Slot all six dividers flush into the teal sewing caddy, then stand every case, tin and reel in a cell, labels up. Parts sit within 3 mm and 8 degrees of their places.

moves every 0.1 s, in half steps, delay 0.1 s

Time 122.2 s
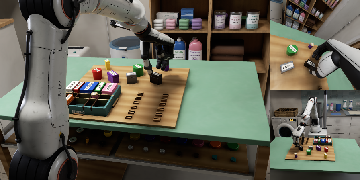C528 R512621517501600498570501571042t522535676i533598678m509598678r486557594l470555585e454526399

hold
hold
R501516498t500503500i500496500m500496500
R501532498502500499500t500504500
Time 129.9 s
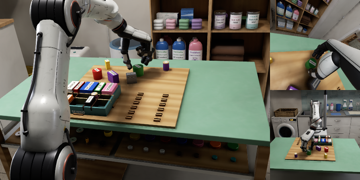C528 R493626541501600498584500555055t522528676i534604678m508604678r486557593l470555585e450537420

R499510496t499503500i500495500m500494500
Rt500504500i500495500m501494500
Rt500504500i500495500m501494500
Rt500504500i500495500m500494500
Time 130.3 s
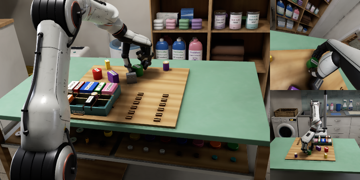C528 R493628540501600498584500555044t521532677i534598678m509597679r486557593l470555585e450537420

R501496498t500501500i500499500m500498499
R501492498t501507499i499498499m500497498r500500499l500500499
R501480498t501513497i499496498m500495497r500500496l501500496
R499462496t501517496i499493498m499492497r500500496
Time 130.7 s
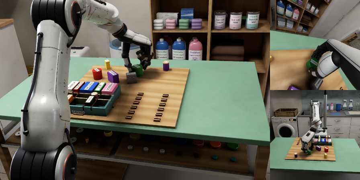C528 R493628540501600498584500555043t521531677i534596678m509595678r486557593l470555584e450537420

R488442485500496500500r500500496l501501496
R472430466500490500500i499492499r500500496l501501496
R453436440499482498500r500501496
R435450422499476498500t500514497r500501496l500501497
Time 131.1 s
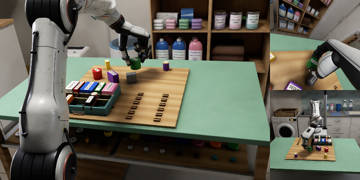C528 R490617537501600499582500558041t522534676i534596678m508595678r486557588l470556579e449533413

R428474412498474501500r500501496l500501497
R425492408498472501500
R425502408498472501500r499501497l500501497
R425502406498472499500
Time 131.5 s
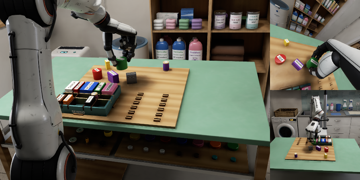C528 R473610517503600500567498574041t521533676i534596678m508595678r486558583l470558575e443521385

R425504406498472501500r499502498l500501498
R425504406498472501500
R425504406496472501500
R423504409496472501500m500492498r500502499l500501499
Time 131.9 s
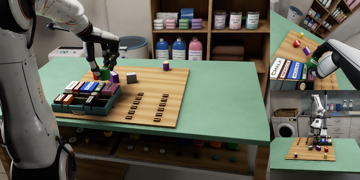C528 R457611496505600501549497587041t521533676i534596678m508595678r486559580l469559573e441519362

R426506410498472501500
R429506414498472501500
R447502434497480503500
R466502458497486503500
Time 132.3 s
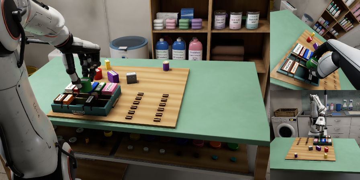C528 R443612480507600502532496594041t521533676i534596678m509595678r486561579l469560572e443522346

R482502478
hold
hold
hold
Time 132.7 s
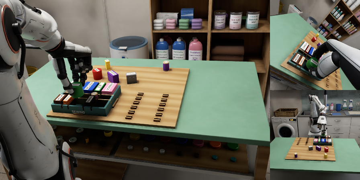C528 R438612474506600502527497596041t521533676i534595678m509595678r486561579l469560572e445523340

hold
hold
R502524501500498506500
R505546503501498510500
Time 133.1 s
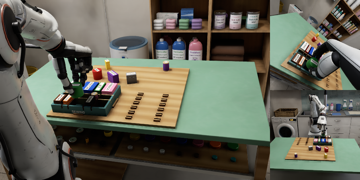C528 R438612474505600501526498596041t521533676i534595678m509595678r486561579l469560572e444523341

R505542503500498508500
R502522501
R501518498
R499520498
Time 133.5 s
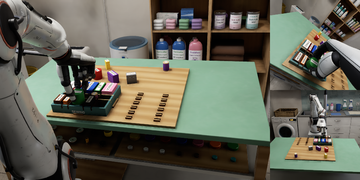C528 R438620474500600501525499597041t521533676i534595678m509595678r486561579l469560572e443522343

R500522500
R502520499
R501512498
R501502498502500499500
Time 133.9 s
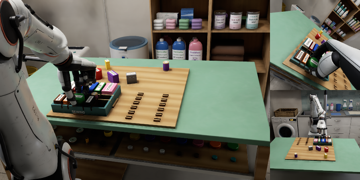C528 R438625474500600501525499597041t521533676i534595678m509595678r486561579l469560572e443522344

hold
R500502500
hold
hold
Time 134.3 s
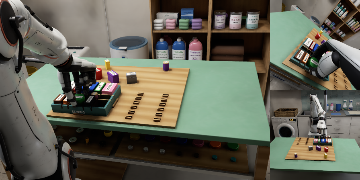C528 R438625474501600502525498597041t521533676i533595678m509595678r486561579l469560572e443522344

Rt500511498i499494498m500495498
Rt500504500i500498500m500498500
R502500499t500499500i500501500m500501500
R502498499t500499500i500502500m500502500
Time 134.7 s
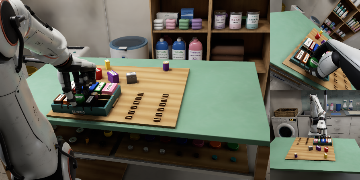C528 R438625474501600502525498597043t521531677i534596678m509595678r486561579l469560572e443522344

R500494500t500499500i500502500m500502500
R500484500t500499500i500503500m500503500
R500466500t500495500i500507500m500507500r500499502l500499502
R502454506500498500500t500494500i500509500m500509500
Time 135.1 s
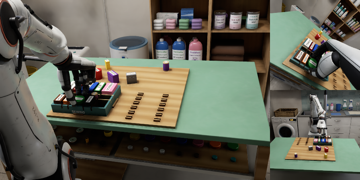C528 R438621474500600502525498597049t521529677i534600678m509599678r486561580l468559572e443522343

R506468529500488500500t500497500i500506500r500497508l501497507
R509490558498478501500r500498506l502496506
R514502581498472501500l501498507
R516504591500468500500r500500503l501499505
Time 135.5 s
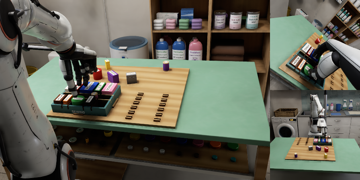C528 R439617483500600500514499599059t521526677i534606678m509606678r486558587l469555579e442521348

R517504595502466499500r500500503l500501504
R518506599502466499500r500500503l501500503
R517506601502466501500r500500503
R517506607502462501500r500500503
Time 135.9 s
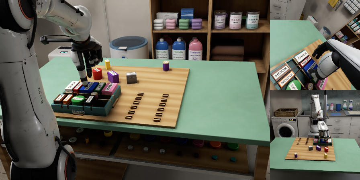C528 R442619507501600499484501599059t521526677i534606678m509606678r486558591l470555584e442520378

R518506613502460501500
R520506613502460501500r500499502
R519506607504462501500
R514504581504470501500
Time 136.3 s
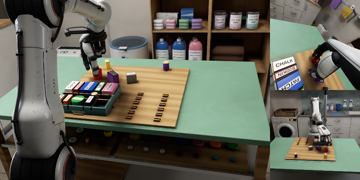C528 R446620532501600499455501589059t521526677i534606678m509606678r486557594l470555585e448529406

R508502554502480501500
R504498524
hold
R501498498504500499500
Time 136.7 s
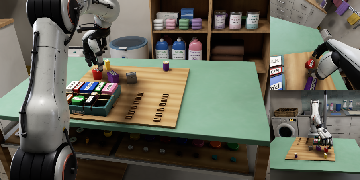C528 R447621539500600499447501585059t521526677i534606678m509606678r486557594l470555585e450534415

hold
hold
R499516498t500503500i500497500m500497500
R501532498t500505500i500494500m500495500
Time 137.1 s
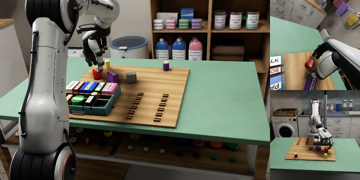C528 R447621539501600500447500585059t521526677i534606678m509606678r486557594l470555585e450533414

R501536498t500505500m500495500
R502522499t500504500i500494500m500495500
R501510498t500504500i500494500m500495500
Rt500504500i500494500m500495500
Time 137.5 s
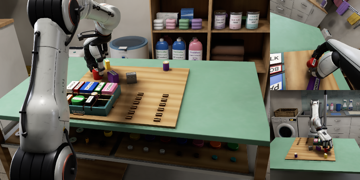C528 R447628539501600500447500585046t521532677i534599678m509599678r486557594l470555585e450535416

Rt500504500i500494500m500495500
Rt500504500i500494500m500495500
R499496498t501500500i500499500m500495500
R499492498m500495500
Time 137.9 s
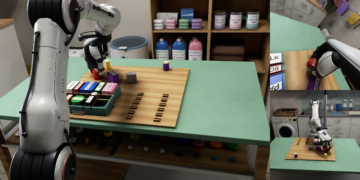C528 R447628539501600500447500585037t521534677i534593679m509593678r486557594l470555585e450534416

R501480496500502500500t500503499i500497499m500499499
R502464491500504500500t500510499i499494499m500498499r500500498l500500499
R505442465500510500500t500514497i499492498m500497498r500500496l501500496
R509430433502520499500m500496498r500500496
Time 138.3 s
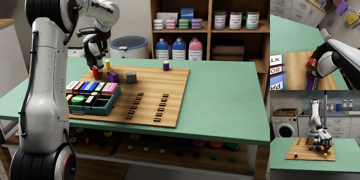C528 R448621536501600500450500587035t521536677i534592679m509592678r486557592l470555583e449531411

R515438409502528499500t501513497i499492498m500494498r500500496l501501496
R517454394500532500500t501514497i499491498r500500496l501501496
R519472385499534498500t501516497i499490498m500493498r500500496
R517488379499536498500r500501496l500501497
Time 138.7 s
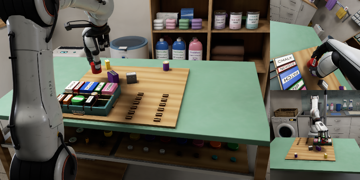C528 R451610514501600502472498596034t521536677i534592679m509591678r486557587l471556578e445521384

R517500373499540498500r500501496l500501497
R521504370497540497500t502517496r499501496l500501497
R521506370497540497500r499501497l500501497
R519508371497540497500
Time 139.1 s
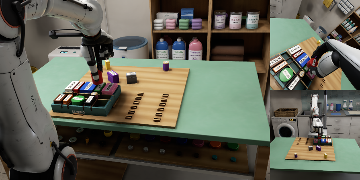C528 R456611487503600503502497600034t521536677i535591679m509591678r486558582l470558574e438520354

R515506388497534497500r500502498l500501498
R514504422495524497500
R509504456495514497500
R504502482i498490497r499502499
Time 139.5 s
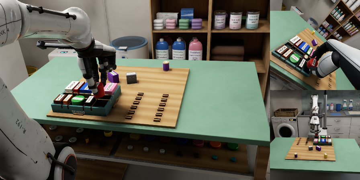C528 R458612469504600503522496597034t521536677i535591679m509591678r486559580l469559572e435525334

hold
hold
hold
hold
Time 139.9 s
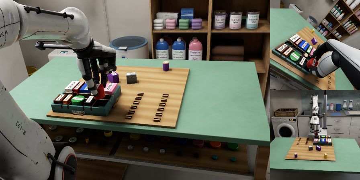C528 R458612468505600501522497597034t521536677i534591679m509591678r485561580l469559572e435525334

R502500499
hold
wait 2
R505524503500506506500
R505544505501512510500
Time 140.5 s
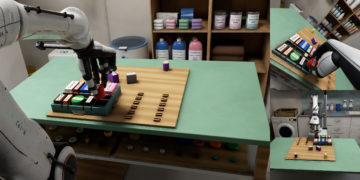C528 R458612468505600501523498597034t521536677i534591679m509591678r485561580l469559572e435525334

R503542503500510508500
R502524499
R502518499
R500520500
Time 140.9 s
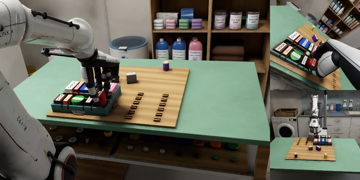C528 R459621469500600501528499596034t521536677i534591679m509591678r485561580l469559572e435524339

R500522500t503516497
R499522498
hold
R499506498
